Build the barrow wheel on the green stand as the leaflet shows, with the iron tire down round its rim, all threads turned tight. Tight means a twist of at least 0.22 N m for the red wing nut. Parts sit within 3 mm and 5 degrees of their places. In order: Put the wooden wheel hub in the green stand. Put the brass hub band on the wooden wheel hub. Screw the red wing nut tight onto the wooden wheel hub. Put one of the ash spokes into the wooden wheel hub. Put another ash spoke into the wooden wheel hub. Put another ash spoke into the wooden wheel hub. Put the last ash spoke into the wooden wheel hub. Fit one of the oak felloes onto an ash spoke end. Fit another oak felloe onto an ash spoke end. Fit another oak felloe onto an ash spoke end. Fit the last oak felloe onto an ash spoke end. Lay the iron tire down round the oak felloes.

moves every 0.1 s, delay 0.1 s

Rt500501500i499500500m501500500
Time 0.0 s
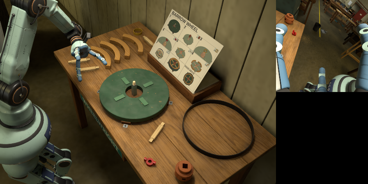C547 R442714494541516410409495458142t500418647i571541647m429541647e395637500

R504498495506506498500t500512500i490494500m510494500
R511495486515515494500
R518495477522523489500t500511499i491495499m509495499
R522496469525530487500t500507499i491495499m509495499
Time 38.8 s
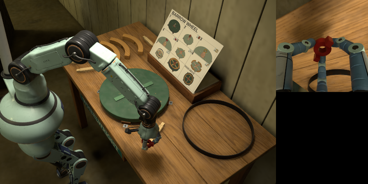C547 R510775434501600499533500594031t500476646i521513646m480511646e447665466

R491481552501494501500
R491484552500494501500
R490486552500494501500
R490487553501494501500t500522489m528484482
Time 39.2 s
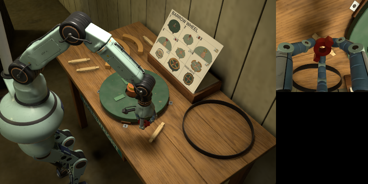C547 R505766459500600499523501597031t500476646i521513646m480511646e439651482

R491488553501494500500t500521490i474483483m527485483
R491490554501494500500t500523489i472482482m528484482
R490492553501494501500
R490493554501494501500
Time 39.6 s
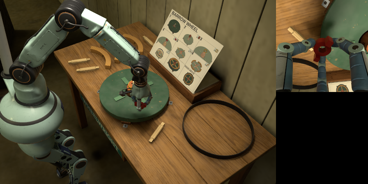C547 R502762480501600500515500599031t500476646i521512646m480511646e435645491

R490493554501494500500
R490494554500494500500
R490496554500494500500
R491498552501494500500
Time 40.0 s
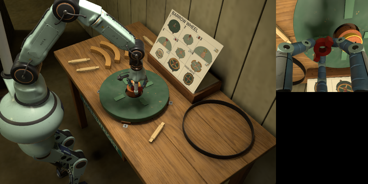C547 R498759504501600499506501600031t500476646i521512646m480511646e430642501

R492501545501494501500t500519491i476484485m524486486
R494504535501494501500t500518492i478485486m523487487
R496509523501496500500t500516493i480486488m521489489
R498511511501497500500
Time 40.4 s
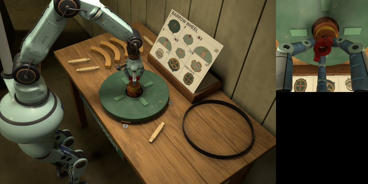C547 R495760522500600500497500600032t500476646i521512646m480511646e428642509

R500507504
Rm520488489
R500500500
hold
R500501500
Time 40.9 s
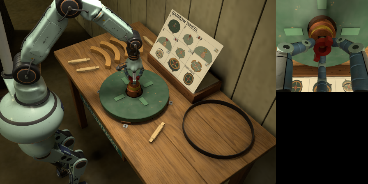C547 R494763524500600500495500600032t500475646i522512646m480512646e430643511

R500504499
R501507499
R501508500
R500507500500507500500
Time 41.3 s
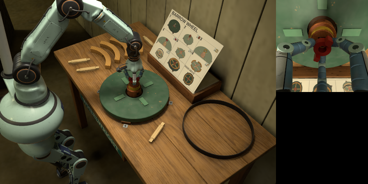C547 R495765524500600500495500600032t500475646i522512646m480512646e431644511

R500504500500527500500
R500502499500546500500t500518493i477485487m522487488
R500502499500554500500t500520491i474484484m524486485
R500502500500555500500t500523489i471483481m527484483
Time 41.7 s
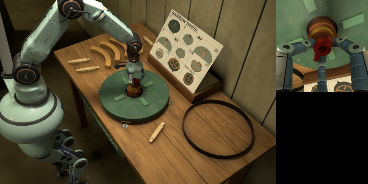C547 R495766524500600500542500591032t500476646i522512646m481511646e432645511

R500502500500555500500i471482481
R500502500500555500500
R500502500500555500500i471483482
R500502500500555500500
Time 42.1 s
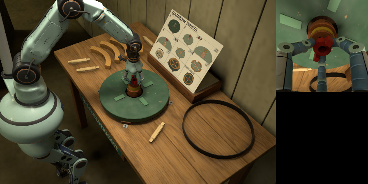C547 R494767524500600500598500520031t500476646i522512646m481511646e431645511

R500502500500554500500
R500502500500555500500
R500502500500555500500
R500502500500555500500
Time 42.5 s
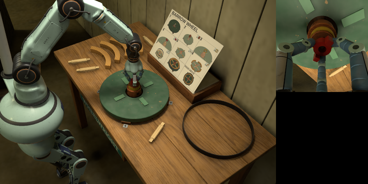C547 R494767524500600500587500451031t500476646i522512646m481511646e432645511

R501502501500555500500
R501502501500555500500
R501502500500555500500
R501502500500548500500
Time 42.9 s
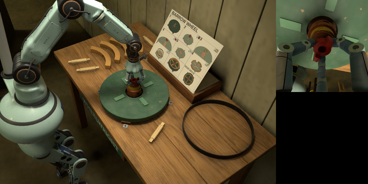C547 R494767524500600500522500403031t500476646i521512646m480510646e432645511

R501501500500528500500
hold
hold
R503499500t500521490i474483484m525487485
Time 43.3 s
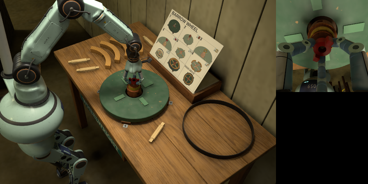C547 R494767524500600500488500401031t500476646i521512646m480510646e432645511

R504497500t500510497i488492495m512494495
R505496501t500499500i501500500m500500501
R507495502t500497500i502501500m498501500
R507494502t500496500i505501500m498502499
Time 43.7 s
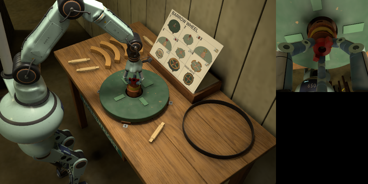C547 R495766524500600500488500401035t500474647i521514646m477512648e432645511

R505496503t500487500i513505500m491506498
R503498508500494500500t500486500i517508500m489508497
R501499514500488500500i517508499m490507497
R500500520500482500500i506503500m492505498
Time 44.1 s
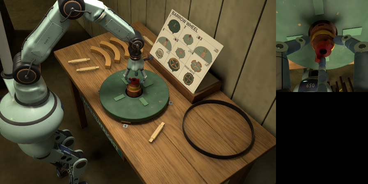C547 R497765527500600500494500400062t500462647i534519646m466521646e432645512

R501501524500477500500i499500500m494501499
R505501525500474500500m497499500
R510500521501471500500m500497500
R512500513501470500500m504496501
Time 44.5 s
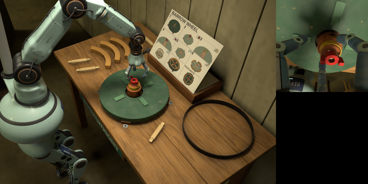C547 R498765538499600500535500407072t500459646i536521646m455523645e434648517

R513501504500470499500m508498501
R511501494500469499500m509500501
R506502485501470500500m506504501
R498502480501469500500m501507502
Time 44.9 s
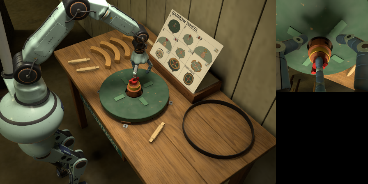C547 R502765537500600500573500432062t500459646i535521646m467511644e435650517

R490503477500469500500m497510503
R480502478500469500500m495510503
R473501481500470500500m493508502
R469500489500470500500m495504501
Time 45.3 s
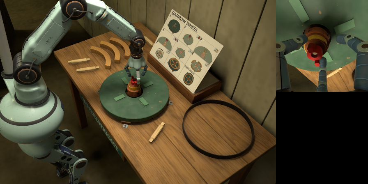C547 R496766529500600500594500467066t500459646i535521646m467523647e433647514

R468500496500470500500m496502500
R471501503500470500500m498500500
R475501509500470501500
R484500513500470501500m504495499
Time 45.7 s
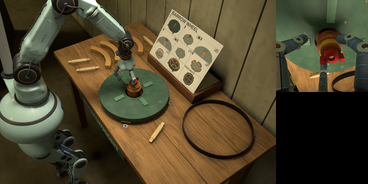C547 R483766528501600500599499512072t500459646i535521646m458528648e426640512

R493500515500470500500m508494499
R504501513500470500500m512497499
R513501509500469500500m508501499
R519502500501468500500m503504500
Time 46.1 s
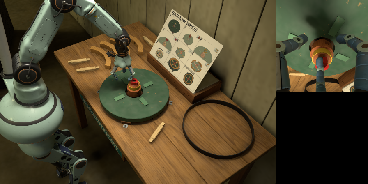C547 R481766533500600499584500555063t500459646i535521646m466514646e424640514

R521502491501469500500m499507501
R520502482500470500500m496509502
R517502474500470500500m493507502
R511501469500470500500m492504502
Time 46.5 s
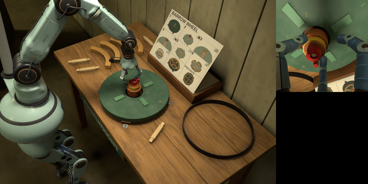C547 R489766528500600500550500587063t500459646i535521646m471522646e428642513

R505500467500470500500m495502501
R497500470499470500500m496500500
R490501474499470500500m498498500
R486501481500469500500m501496500
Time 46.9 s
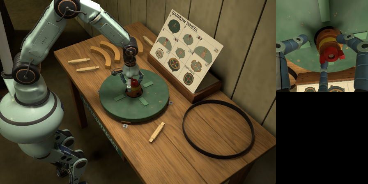C547 R489766515500600500506500600071t500459646i535521646m461528647e429642508

R485501489500469500500m504494499
R486501500499470500500m508496499
R490501509499470500500m508499499
R498501516500469500500
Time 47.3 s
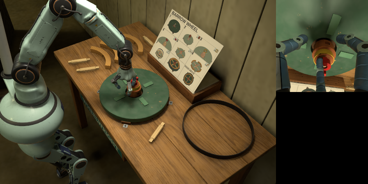C547 R484767511500600500461500592065t500459646i535521646m464515646e426639505

R507501519500468500500m500505501
R516502519499469500500m497508502
R523502517499471500500m494508502
R524501512500476500500m491506502
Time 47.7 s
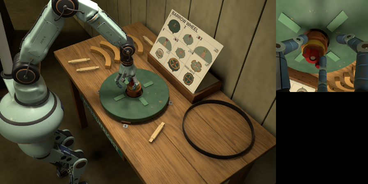C547 R489767519500600500420500560063t500459646i535521646m471522646e429642509

R519501506500483500500m492503502
R511500502500491500500m495499501
R504500501
Rm498497500
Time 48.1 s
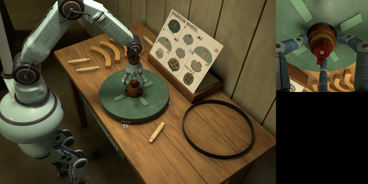C547 R495767520500600500412500547068t500459646i535521646m464525647e432645510

Rm499496500
R500500501500498500500t500505500i496498500m502494499
R500501503500490500500m503495499
R500502504500483500500i496497500m504495499
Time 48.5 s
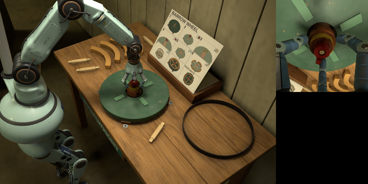C547 R494767521500600500409500541062t500462646i533520646m465521647e432645510

R500503505500487500500t500505500i496497500m504497500
R500503504t500505500i496497500m504498500
R500502503i496498500m504498500
R500502503t500505500i496498500m504498500
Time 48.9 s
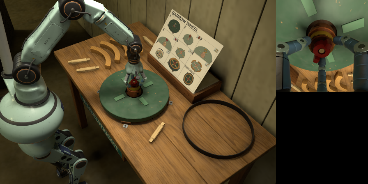C547 R494768523500600500405500530052t500467646i529517646m469518647e432645511

R500501503t500504500i496498500m504497500
R500501503t500504500i496498500m504498500
R500500502t500504500i496498500m504498500
R500500501500503500500t500504500i496498500m504498500
